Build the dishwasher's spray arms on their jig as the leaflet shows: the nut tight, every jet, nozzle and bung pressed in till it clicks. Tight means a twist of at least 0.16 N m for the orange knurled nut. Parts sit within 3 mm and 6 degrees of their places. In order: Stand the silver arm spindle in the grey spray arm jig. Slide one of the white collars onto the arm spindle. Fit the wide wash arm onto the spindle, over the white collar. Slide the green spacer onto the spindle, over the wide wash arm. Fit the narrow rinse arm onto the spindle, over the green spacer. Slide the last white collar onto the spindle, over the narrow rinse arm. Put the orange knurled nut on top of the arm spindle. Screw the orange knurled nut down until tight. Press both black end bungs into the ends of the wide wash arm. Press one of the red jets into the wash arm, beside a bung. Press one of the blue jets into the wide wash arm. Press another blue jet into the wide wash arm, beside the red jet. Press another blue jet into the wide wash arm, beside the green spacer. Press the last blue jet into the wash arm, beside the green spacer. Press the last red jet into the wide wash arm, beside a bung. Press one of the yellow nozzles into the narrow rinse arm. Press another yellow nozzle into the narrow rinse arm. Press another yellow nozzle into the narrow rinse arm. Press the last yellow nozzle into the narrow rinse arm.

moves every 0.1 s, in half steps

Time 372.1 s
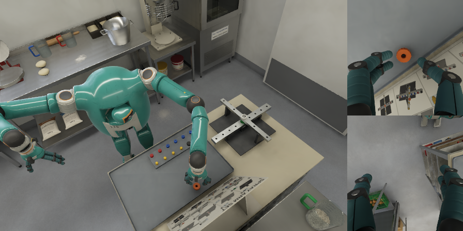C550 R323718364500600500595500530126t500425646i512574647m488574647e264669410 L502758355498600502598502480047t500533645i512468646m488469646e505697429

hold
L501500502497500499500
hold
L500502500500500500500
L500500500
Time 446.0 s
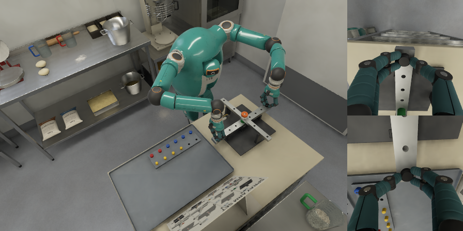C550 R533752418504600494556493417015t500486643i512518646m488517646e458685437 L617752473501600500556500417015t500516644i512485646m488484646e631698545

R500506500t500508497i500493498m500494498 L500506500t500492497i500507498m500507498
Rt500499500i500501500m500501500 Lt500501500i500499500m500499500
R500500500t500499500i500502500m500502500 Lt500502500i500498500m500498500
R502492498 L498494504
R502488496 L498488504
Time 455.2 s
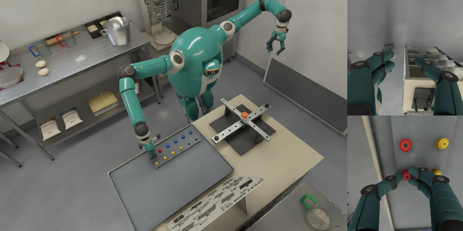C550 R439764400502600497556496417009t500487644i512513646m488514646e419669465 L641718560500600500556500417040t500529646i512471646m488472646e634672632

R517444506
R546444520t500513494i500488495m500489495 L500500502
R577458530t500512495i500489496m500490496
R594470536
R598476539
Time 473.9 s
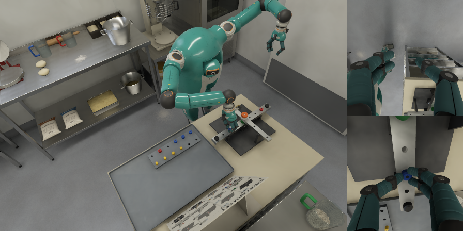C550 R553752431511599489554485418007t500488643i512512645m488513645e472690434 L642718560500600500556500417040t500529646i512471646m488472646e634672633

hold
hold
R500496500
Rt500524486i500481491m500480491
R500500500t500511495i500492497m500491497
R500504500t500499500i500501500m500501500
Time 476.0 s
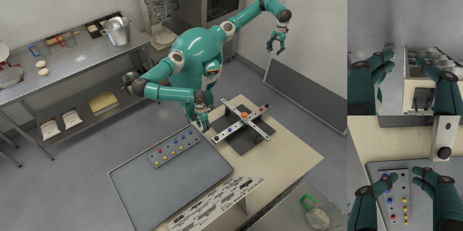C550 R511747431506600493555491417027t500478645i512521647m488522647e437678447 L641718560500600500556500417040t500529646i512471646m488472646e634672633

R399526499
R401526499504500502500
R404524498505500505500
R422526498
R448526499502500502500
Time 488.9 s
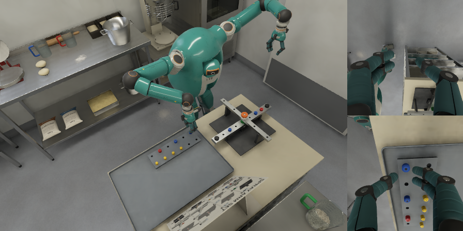C550 R496756438502600497555496417027t500477646i512522647m488521646e426673456 L641718560500600500556500417040t500529646i512471646m488472646e634672633

R502532500
R504540501
R502534500
R500520500
R500508500
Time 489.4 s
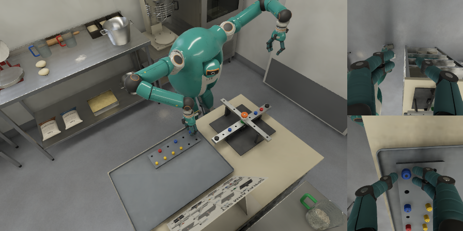C550 R497764438502600497555496417027t500477646i512522647m488521646e428676454 L641718560500600500556500417040t500529646i512471646m488472646e634672633

hold
R500500500
Rt500501500i500499500
Rt500505500i500495500m500496500
hold
Rt500505500i500495500m500496500
Rt500505500i500495500m500496500
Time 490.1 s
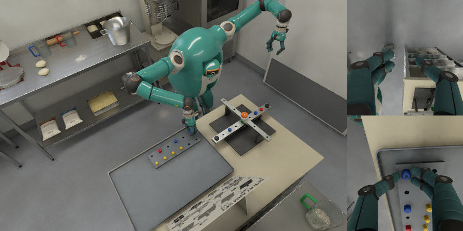C550 R497764438502600497555496417018t500482646i512517647m488518646e428676454 L641718560500600500556500417040t500529646i512471646m488472646e634672633

Rt500504500i500495500m500496500
Rm500496500
Rt500508496i500494497m500495498
Rt500516493i500489495m500490496
Rt500516493i500488495
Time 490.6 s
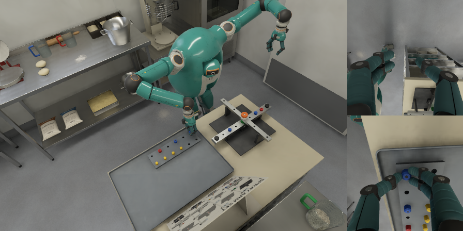C550 R497764438502600497555496417010t500486645i512514646m488514646e428676454 L641718560500600500556500417040t500529646i512471646m488472646e634672633

Rm500490496
Rt500511495i500490496m500492497
Rt500510496i500490497
Ri500491497
R502480500m500493497
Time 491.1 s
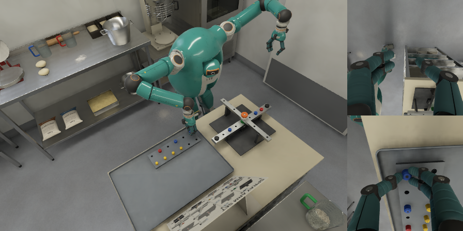C550 R497764438502600497555496417010t500487645i512514646m488514646e428676454 L641718560500600500556500417040t500529646i512471646m488472646e634672633

R506450501t500510496
R530434504
R561436510t500509496m500493498
R585446513500500500500t500510496e555518453
R595454514
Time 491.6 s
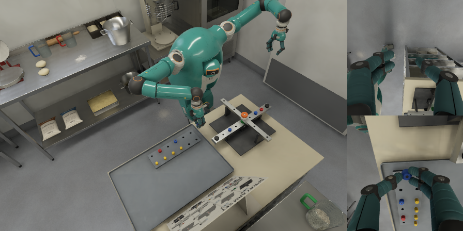C550 R511748441503600496555496417010t500487645i512514646m488514646e434676449 L641718560500600500556500417040t500529646i512471646m488472646e634672633

R599458515t500509497
R599462517
R599460517498500500500i500492497
R599460517t500508496m500494498
R599460517t500508497i500493497m500495498
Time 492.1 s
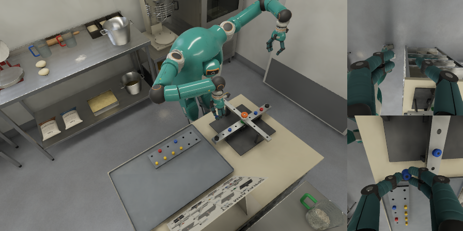C550 R539737445502600496555495417010t500487645i512514646m488514646e460681437 L641718560500600500556500417040t500529646i512471646m488472646e634672633

R601460515t500507497
R601464515498500498500e606490493
R603470517e603488501
R603478517e606494510
R605484518e605496518
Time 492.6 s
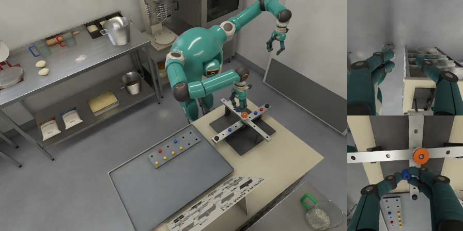C550 R567728450503600496555495417010t500487645i512514646m488514646e490680436 L641718560501600500556500417040t500529646i512471646m488472646e634672633

R603500517t500509496i500492497m500494497e598502523
R597520517498502498500t500510496i500491497m500493497
R569544511t500512495i500490496m500492497
R534570504t500513494i500488496m500490497
R508578499t500514494
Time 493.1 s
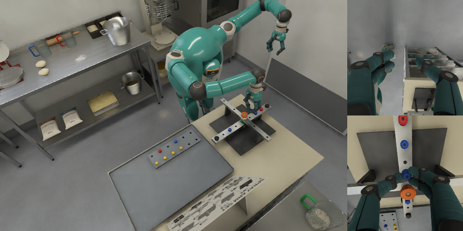C550 R585739453503600495554494416009t500487645i512514646m488514646e510685441 L642718560500600500556500417040t500529646i512471646m488472646e634672633

R500566500t500509496i500491497m500493498
R500542500
R500518500t500508497i500492497m500494498
Rt500508497
hold
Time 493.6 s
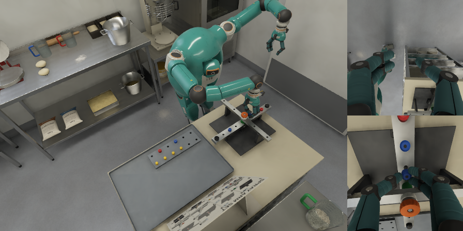C550 R585747453504600495554494416010t500487645i512514647m488514646e510690440 L641718560500600500556500417040t500529646i512471646m488472646e634672633

Rt500507497i500493497m500495498
R502504500
R506508503496500499500
R507510505
R506508503496500498500t500508497
R502508500
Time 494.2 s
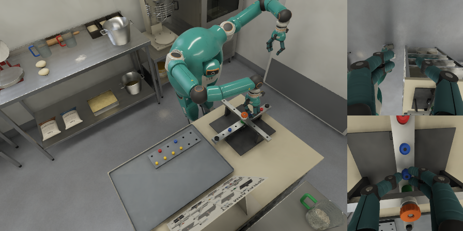C550 R586749454504600493554491416010t500486645i512514646m488514646e511691441 L641718560500600500556500417040t500529646i512471646m488472646e634672633

R500508500
R500510500
R500508500
R500506500
hold
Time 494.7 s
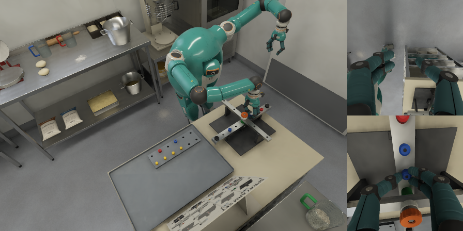C550 R586751454505600492554491416010t500486645i512514646m488514646e510692441 L641718560500600500556500417040t500529646i512471646m488472646e634672633

hold
hold
R500502500t500514494i500489496m500490496
R500504500t500520491i500484494m500486494
R500510500t500520490i500484493m500485494
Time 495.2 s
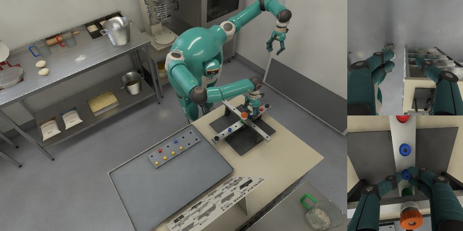C550 R586751454505600492554491416009t500488645i512513646m488514646e510692441 L641718560500600500556500417040t500529646i512471646m488472646e634672633

R500512500i500483493
R500514500m500484493
R500518500t500521489i500481491m500482492
R500518500t500524487i500479490m500480491
R500520500t500526485i500477489m500479490e500502500
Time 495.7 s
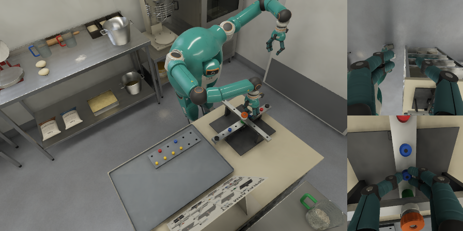C550 R586752454505600492554490416008t500488644i512513646m488513645e510693441 L641718560500600500556500417040t500529646i512471646m488472646e634672633

Rm500478490
R500516498t500527484
R500508498t500528483i500476489
R500498498
R500494498
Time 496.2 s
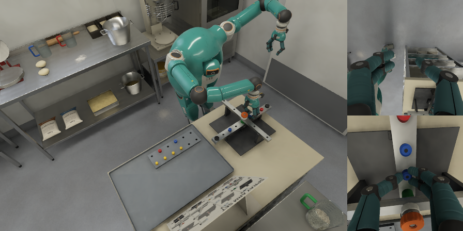C550 R586752454505600492554491416008t500488644i512513646m488513645e511692441 L641718560500600500556500417040t500529646i512471646m488472646e634672632

R500490500i500476488
Rt500524487i500480491m500481492
Rt500522488m500482492
Rt500525486i500478490m500480491
Rt500527484i500477489m500479490
Rt500525486i500479490m500481491
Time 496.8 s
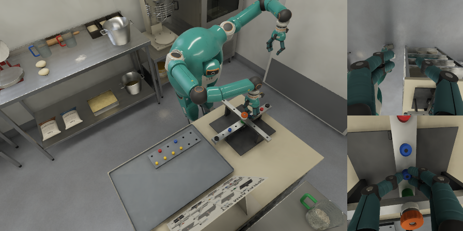C550 R586751453505600492554491416008t500488644i512513646m488513646e510692441 L641718560500600500556500417040t500529646i512471646m488472646e633672633

R500500500t500512495i500490497m500491497
R500502500t500499500i500501500m500501500
R500502500t500498500i500502500m500502500
Rt500498500i500503500m500503500
Rt500497500i500504500m500504500
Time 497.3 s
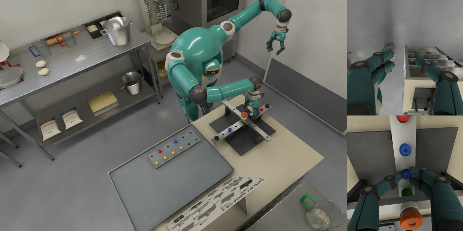C550 R586751454505600492554491416014t500485645i512516647m488516646e510692441 L641718560500600500556500417040t500529646i512471646m488472646e633672633

Rt500493500i500506500m500507500
R500482500m500505500
R500450500t500495500
R496422499500498500500
R490408499i500501500
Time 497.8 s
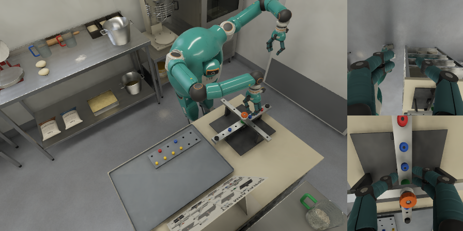C550 R586739453505600492555491417026t500478645i512521647m488521646e510687441 L641718560500600500556500417040t500529646i512471646m488472646e634672633

R465424491502488502500
R430454481501476504500
R407482474501470504500e411486474
R401498471502468502500e400492477
R401508473502466502500
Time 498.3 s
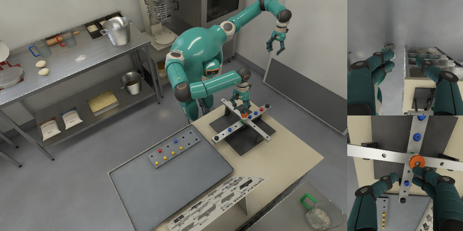C550 R564731447505600494574492433027t500478645i512522647m488521646e492681436 L641718560500600500556500417040t500529646i512471646m488472646e634672633

R401514473501466504500
R401518473501466504500
R401524473502468502500
R403526473502468502500
R405526474501468504500
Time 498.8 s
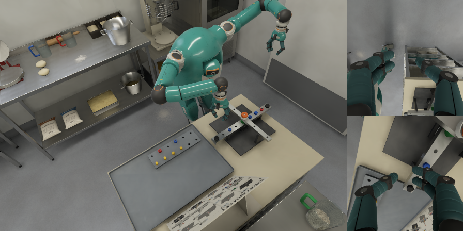C550 R537736440505600496591494459027t500478645i512522647m488521646e462682436 L641718560500600500556500417040t500529646i512471646m488472646e633672633

R404526476502468502500
R402526475504466502500
R403526473502466502500
R403528473502466502500
R403528473502468502500
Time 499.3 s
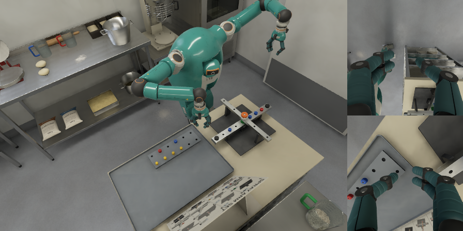C550 R510744433504600499599496489027t500478645i512522647m488521646e437678447 L641718560500600500556500417040t500529646i512471646m488472646e633672633

R405526474502468500500
R405526474502466500500
R402526475502466500500
R403526473502466500500
R405526474500468500500
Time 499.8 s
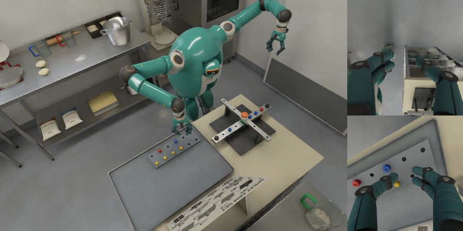C550 R484751425504600501598495521027t500478645i512522647m488521646e422668462 L641718560500600500556500417040t500529646i512471646m488472646e634672633

R424526480500474500500
R447526485500482502500
R471520492500490502500
R490508497500496500500
hold
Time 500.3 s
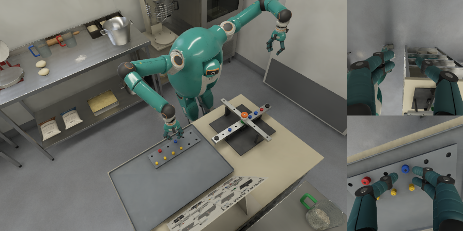C550 R474756422504600501595496532027t500478645i512522647m488521646e420665466 L641718560500600500556500417040t500529646i512471646m488472646e634672633

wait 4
R502502500
hold
hold
hold
R498520500
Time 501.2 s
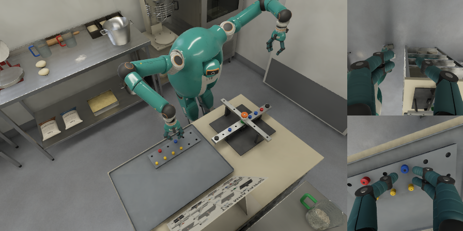C550 R474756422504600501595496532027t500478645i512522647m488521646e420666466 L641718560500600500556500417040t500529646i512471646m488472646e634672633

R498540498
R501542496
R500532498
R498516500
hold
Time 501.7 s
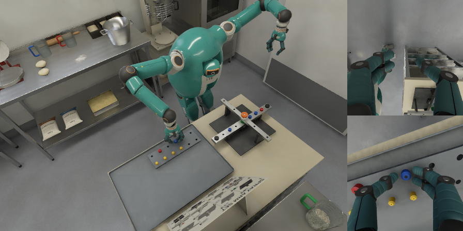C550 R474765422504600502595496532027t500478645i512522647m488521646e421668463 L641718560500600500556500417040t500529646i512471646m488472646e634672633

R500500500
hold
Rt500504500i500495500m500497500
Rm500496501
Rt500504501i500495500
Rt500504500i500495500m500496500
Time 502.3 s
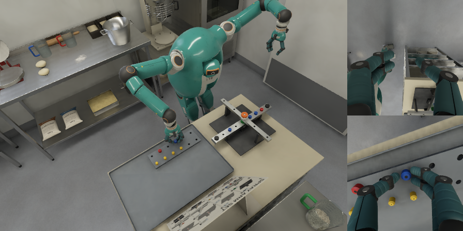C550 R474765422504600501595496532019t500481645i512517647m488518647e421668463 L641718560500600500556500417040t500529646i512471646m488472646e634672633

Rt500505500i500495500m500494500
Rt500504499i500497499m500496499
Rt500511496i500491497m500491497
Rt500519491i500485494m500486494
Rt500519491i500485494m500486494
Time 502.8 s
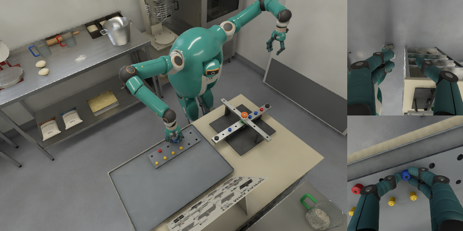C550 R474765422504600501595496532010t500486645i512513646m488513646e421668463 L641718560500600500556500417040t500529646i512471646m488472646e634672633

Ri500485494
Rt500516493i500486494m500488496
Rt500515493m500489496
Rt500514494
R500496500t500513494i500487495m500491496
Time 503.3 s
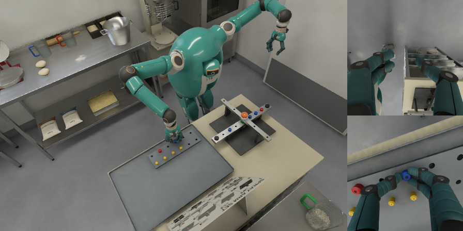C550 R474765422504600501595496532009t500487645i512513646m488512646e421668463 L641718560500600500556500417040t500529646i512471646m488472646e634672633

R502470500500498500500m500491497
R510444501500494500500i500488495m500492497
R537440507500480502500t500512495
R567446513500462502500
R587458515500450500500m500493497
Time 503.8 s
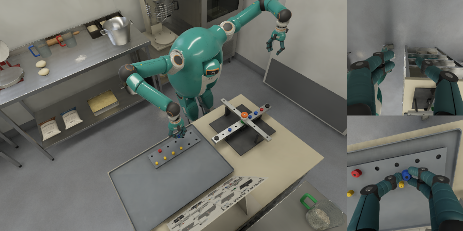C550 R482752424503600501588497547009t500487645i512513646m488512646e422668463 L641718560500600500556500417040t500529646i512471646m488472646e634672633

R595468514500446500500
R599472517502444502500
R599472517502444502500t500511495e562536439
R599472515500444500500e570526444
R599472517500444500500
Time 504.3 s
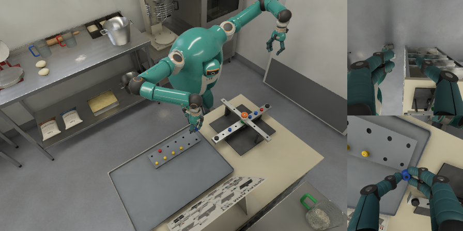C550 R508744428501600503553497585009t500486645i512513646m488512646e436677447 L641718560500600500556500417040t500529646i512471646m488472646e634672632

R598472519502444500500t500513495m500491497
R599474517502444500500
R599472515502444500500
R599472517502446500500
R598472519502446498500
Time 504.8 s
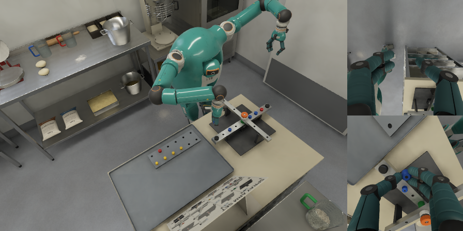C550 R536736433498600504502496600009t500486645i512513646m488512646e462684436 L641718560500600500556500417040t500529646i512471646m488472646e634672633

R599472517502444498500t500511495i500489496m500492497
R597472517502444500500i500490496m500493497e603496495
R595476516502446500500
R583496515502454498500
R563520512500464498500
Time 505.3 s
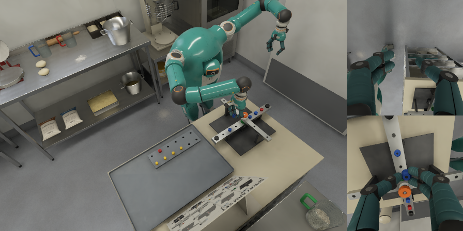C550 R561730438496600506453493588009t500486645i512513646m488512646e489685435 L642718560500600500556500417040t500529646i512471646m488472646e634672633

R533550506500480498500
R510572501
R498572500
R498554500
R500530500
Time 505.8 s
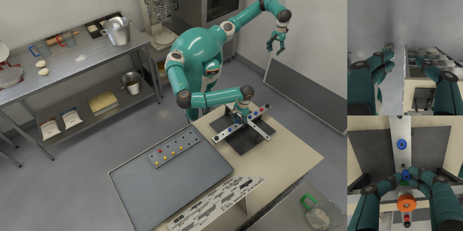C550 R565746439497600505446494584009t500486645i512513646m488512646e493693435 L641718560500600500556500417040t500529646i512471646m488472646e634672633

hold
hold
hold
hold
R497504494
R493510489
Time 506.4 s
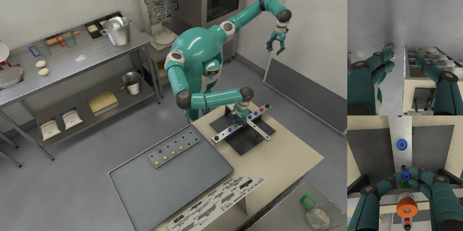C550 R565748438497600505446494584009t500486645i512513646m488512646e492694435 L641718560500600500556500417040t500529646i512471646m488472646e634672633

R493512489
R497510494
R500508498
R500508500
R500508502
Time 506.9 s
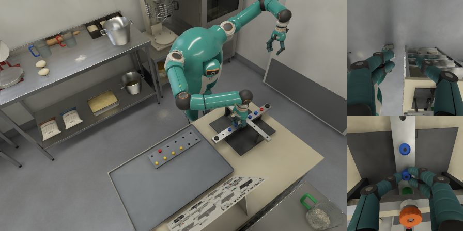C550 R564750437497600505446494584009t500486645i512513646m488512646e491695435 L641718560500600500556500417040t500529646i512471646m488472646e634672633

R500506500
R500504500
hold
hold
hold
R500502500t500519491i500484493m500487495
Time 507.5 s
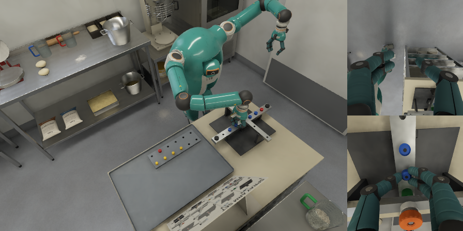C550 R564751437497600505446494584009t500486645i512513646m488512646e491696435 L641718560500600500556500417040t500529646i512471646m488472646e634672633

R500506500t500526485i500477489m500481491e500494500
R500510500t500527485m500480491
R500510500i500477489
R500514500
R500518500
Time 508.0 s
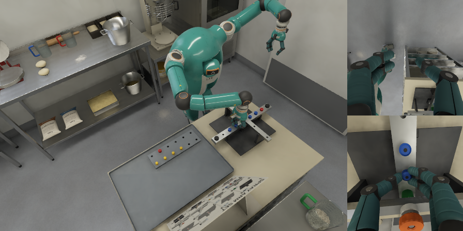C550 R564753437497600505446494584008t500488644i512513646m488512646e491695435 L641718560500600500556500417040t500529646i512471646m488472646e634672633

R500518500
R500518500t500526485i500476488m500480490
R498518502
R498516502t500527484m500478489
R498508502t500528483i500475488m500477489
R498500502t500529483
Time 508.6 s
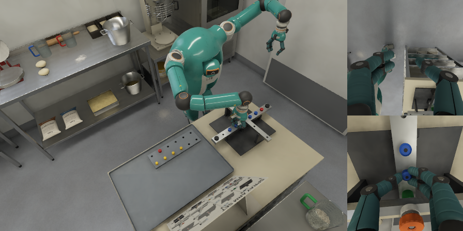C550 R565753437497600505446494584007t500488644i512513646m488512645e491695435 L641718560500600500556500417040t500529646i512471646m488472646e634672632

R500494502
R500490500
hold
hold
Rt500528483i500476488
hold
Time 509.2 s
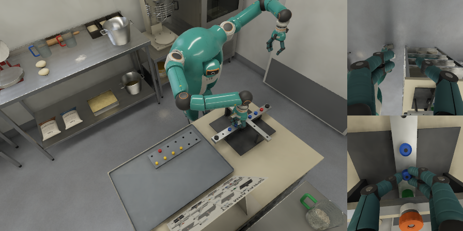C550 R564752437497600505446494584008t500488644i512513646m488512646e491695435 L641718560500600500556500417040t500529646i512471646m488472646e633672633

Rt500526485i500477489m500479490
R500498500t500513494i500489496m500490496
R500502500t500499500i500500501m500500501
Rt500499500i500501500m500501500
R500502502t500498500i500503500m500503500
Rt500497499i500504499m500504499
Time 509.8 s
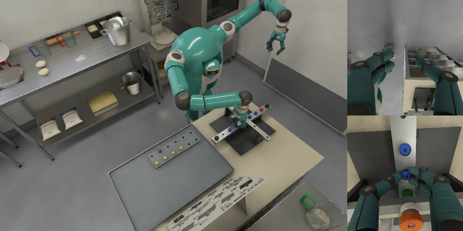C550 R564752437497600505446494584013t500485645i512515647m488514647e491695435 L641718560500600500556500417040t500529646i512471646m488472646e634672633

Rt500494500i500506500m500507500
R500482500t500493501i500506500m500507500
R500452500t500495501i500504500
R498424500m500502500
R492410499
